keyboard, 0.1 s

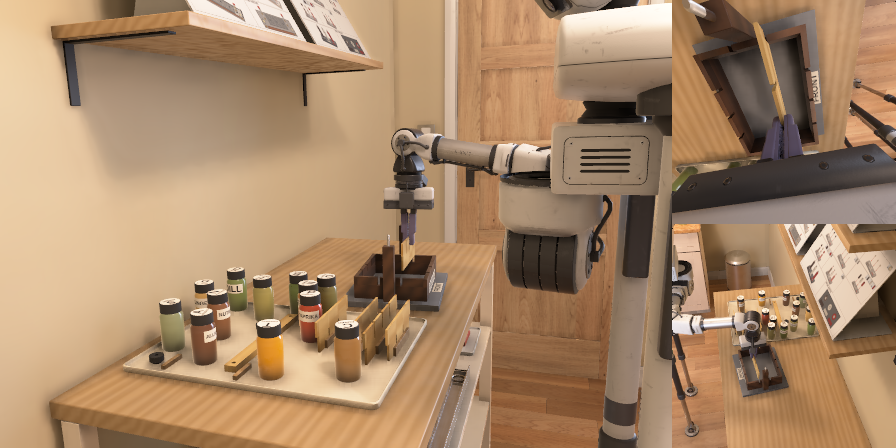R 160 293 1291, -2 100 -6, 97 0 -26, 3. Base. Camera 422, -1 19 98, 100 4 0

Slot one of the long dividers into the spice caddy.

> f3 w2 x3
